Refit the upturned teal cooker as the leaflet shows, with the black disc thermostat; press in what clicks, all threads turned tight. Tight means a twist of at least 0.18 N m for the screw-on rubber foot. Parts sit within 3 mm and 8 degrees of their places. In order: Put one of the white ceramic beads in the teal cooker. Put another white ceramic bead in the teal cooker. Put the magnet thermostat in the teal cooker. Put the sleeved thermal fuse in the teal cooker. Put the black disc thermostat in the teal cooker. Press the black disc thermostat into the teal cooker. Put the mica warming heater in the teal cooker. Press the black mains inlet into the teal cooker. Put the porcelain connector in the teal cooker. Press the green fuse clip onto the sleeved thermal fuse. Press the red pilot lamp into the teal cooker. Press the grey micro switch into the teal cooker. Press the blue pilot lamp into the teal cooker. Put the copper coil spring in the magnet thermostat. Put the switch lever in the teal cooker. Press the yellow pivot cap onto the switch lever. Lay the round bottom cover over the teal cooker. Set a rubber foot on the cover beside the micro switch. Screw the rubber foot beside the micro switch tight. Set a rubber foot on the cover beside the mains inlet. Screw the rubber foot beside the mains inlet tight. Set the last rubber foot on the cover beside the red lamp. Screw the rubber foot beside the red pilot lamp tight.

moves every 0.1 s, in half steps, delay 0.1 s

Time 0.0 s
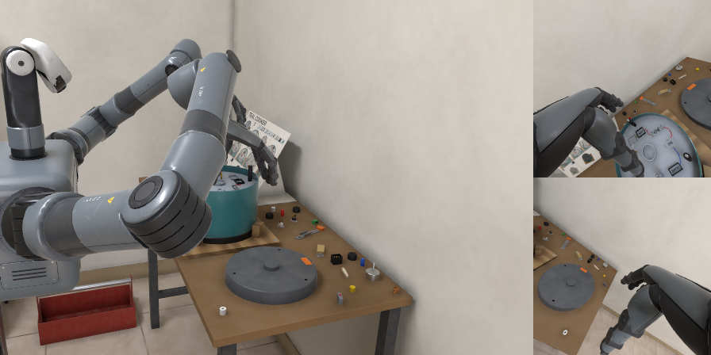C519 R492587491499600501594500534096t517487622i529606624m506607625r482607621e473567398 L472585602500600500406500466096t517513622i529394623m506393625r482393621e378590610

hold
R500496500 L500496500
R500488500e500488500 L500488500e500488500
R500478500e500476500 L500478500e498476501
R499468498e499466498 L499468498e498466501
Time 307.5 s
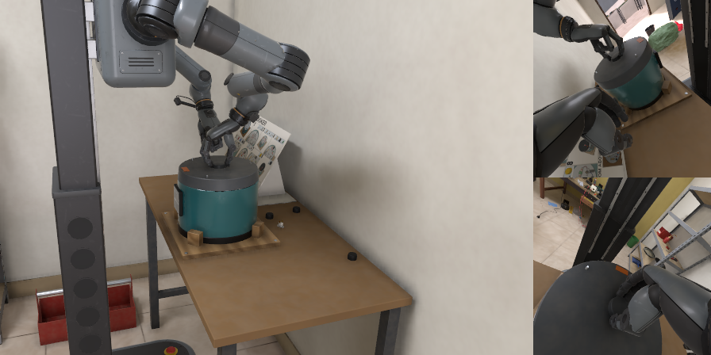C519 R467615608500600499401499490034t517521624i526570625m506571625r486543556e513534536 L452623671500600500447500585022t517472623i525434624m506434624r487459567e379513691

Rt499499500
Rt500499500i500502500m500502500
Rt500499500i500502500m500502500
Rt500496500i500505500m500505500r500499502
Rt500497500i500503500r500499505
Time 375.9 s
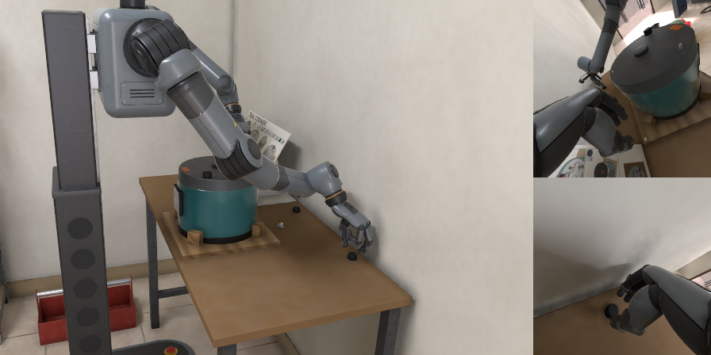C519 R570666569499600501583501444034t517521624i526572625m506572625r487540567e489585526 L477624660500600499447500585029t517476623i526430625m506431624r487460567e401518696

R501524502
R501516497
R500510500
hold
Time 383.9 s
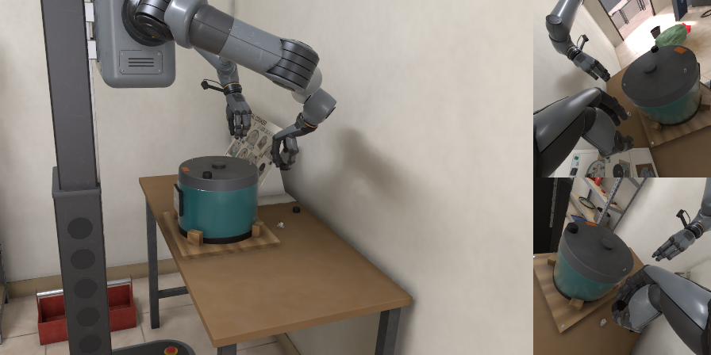C519 R516612603498600502421498561018t517529624i525563624m506564625r486543556e516530512 L477606660500600499447500585029t517476623i526430625m506431624r487460567e401501696

R478492514498464501500
R478492514500464500500
R478494514500464500500
R477494512500464500500e501494542
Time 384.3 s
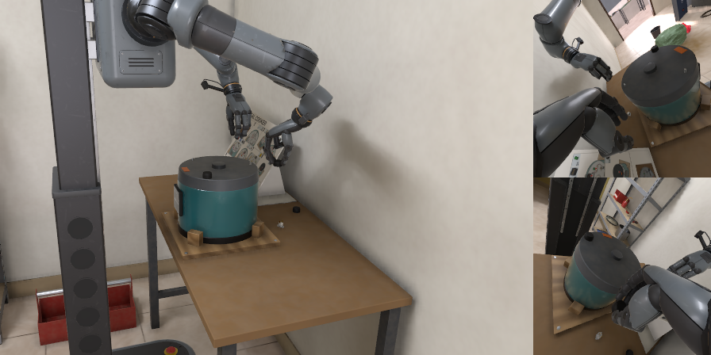C519 R511611606498600501407497536018t517529624i525563624m506564625r486543556e516531521 L477606660500600499447500585029t517476623i526430625m506431624r487460567e401501696

R477494512500464500500
R480494513499464498500
R477494512499464498500
R478494514500464500500
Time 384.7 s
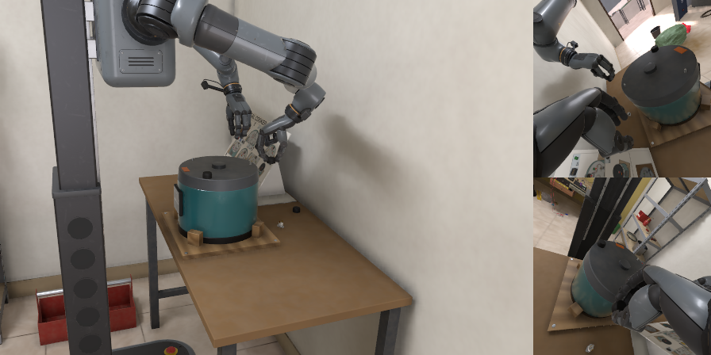C519 R507610609498600501401498512018t517529624i525563624m506564625r486543556e516531528 L477606660500600499447500585029t517476623i526430625m506431624r487460567e401500696

R478496514500464500500
R477496512500464500500
R479494511500464500500
R478496514499464498500e491492541
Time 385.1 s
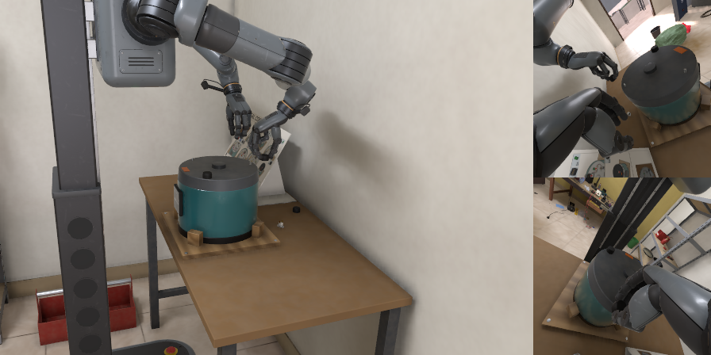C519 R501608612498600501402498481018t517529624i525563624m506564625r486543556e514531539 L477606660500600499447500585029t517476623i526430625m506431624r487460567e401500696

R478498514499464498500e491492544
R478496514500464500500e488494541
R478498514500464500500
R477498512500464500500
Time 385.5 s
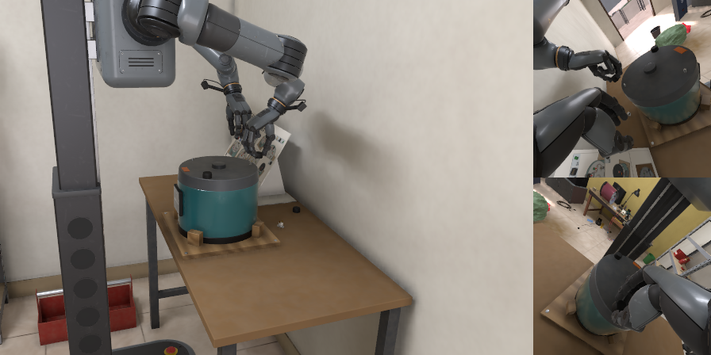C519 R497608615498600501411498454018t517529624i525563624m506564625r486543556e512530548 L477606660500600499447501585029t517476623i526430625m506431624r487460567e401500696

R477500512500464500500
R480500513500464500500
R480498513499464498500
R479498511499468498500
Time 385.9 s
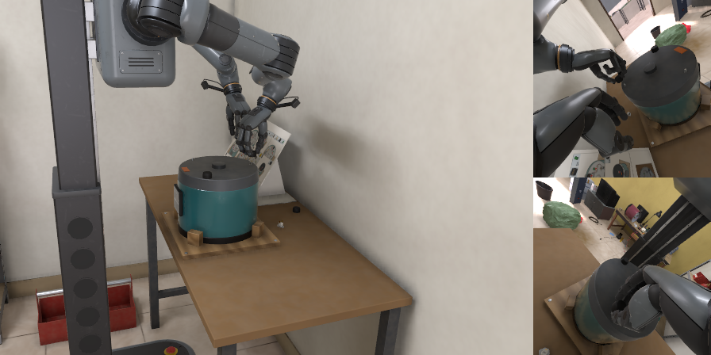C519 R492608618498600500427499432018t517529624i525563624m506564625r486543556e508530556 L477606660500600499447500585029t517476623i526430625m506431624r487460567e401501696

R482500509500474500500
R488500508500480500500
R495500503
hold
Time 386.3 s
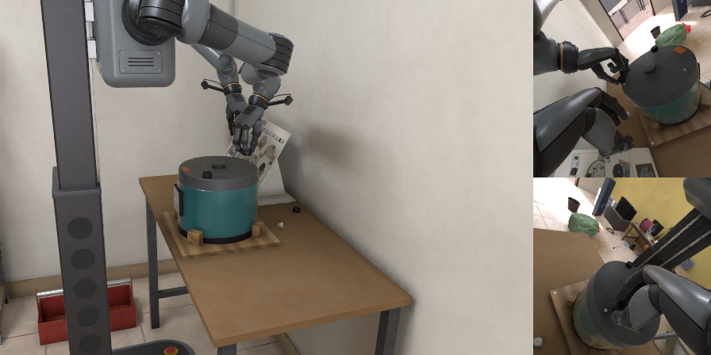C519 R489608620498600500438499421018t517529624i525563624m506564625r486543556e505529560 L477606660500600499447501585029t517476623i526430625m506431624r487460567e401501696

hold
R505506497
R510512493e502498496
R512514492503500501500
